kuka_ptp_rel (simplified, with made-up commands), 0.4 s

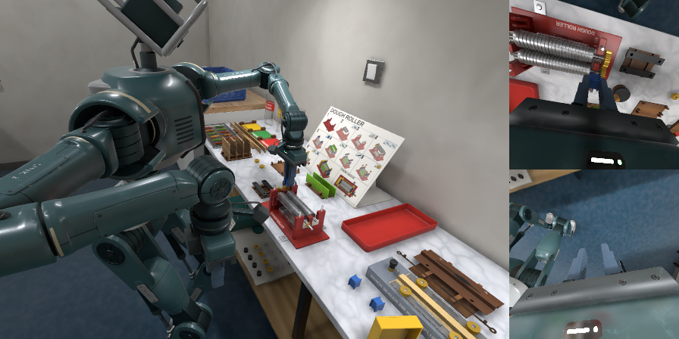R joints 92 96 -91 140 -90 90 13, 269 -346 174, 1 1 -100, 50 -86 -1, 27. L joints 99 35 -111 109 -88 73 103, 421 125 123, 1 1 -100, -50 86 0, 18. Torso joints 406. Base. Camera 363 -700 597, -7 88 -48, 99 10 4

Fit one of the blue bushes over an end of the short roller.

L: PTP_REL {A1 -1.18, A2 -0.28, A3 -0.56, A4 -0.39, A5 -1.23, A6 -0.91, A7 0.23}
L: GRIP(0.2)
